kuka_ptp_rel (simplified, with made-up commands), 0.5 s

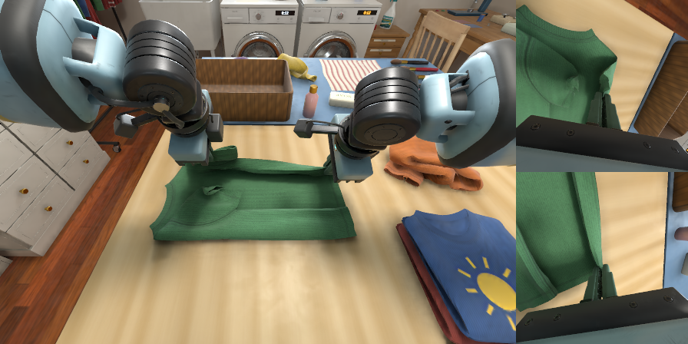R joints 139 39 -103 116 76 -77 -11, 542 -150 845, 39 0 -92, 92 2 39, 4. L joints 150 30 -107 113 -94 75 -7, 537 108 888, 38 1 -93, 93 1 38, 4. Torso joints 276. Base. Camera 231 1 1175, 67 1 -74, 2 -100 0

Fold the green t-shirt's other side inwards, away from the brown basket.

R: PTP_REL {A1 -0.86, A2 1.77, A3 -1.85, A4 8.71, A5 -12.17, A6 -0.27, A7 9.35}
R: GRIP(2.3)
L: PTP_REL {A1 0.04, A2 0.53, A3 -3.45, A4 14.14, A5 -13.77, A6 0.24, A7 16.68}
L: GRIP(2.6)
SET_torso({t1 -0.9})
